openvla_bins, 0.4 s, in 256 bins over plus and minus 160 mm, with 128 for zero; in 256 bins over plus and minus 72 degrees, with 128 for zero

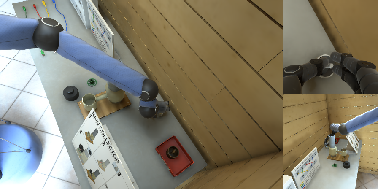R 104 65 1000, 30 1 96, 95 -6 -29, 5, tips 0 -16 177, 15 8 178, -15 14 179. Base. Camera 971, 12 -49 -87

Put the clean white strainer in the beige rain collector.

129 123 121 128 128 128 0 128 134 126 128 129 127 128 123 126 128 128 128
